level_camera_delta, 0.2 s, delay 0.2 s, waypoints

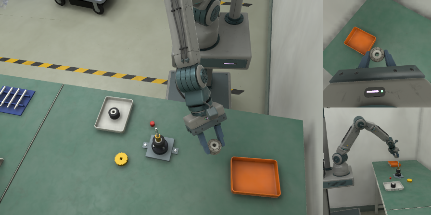R 95 741 332, 28 80 -54, -89 1 -45, 41. Camera 1702, -7 84 54, 100 8 0

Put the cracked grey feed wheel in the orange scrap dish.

R549523485500495500461
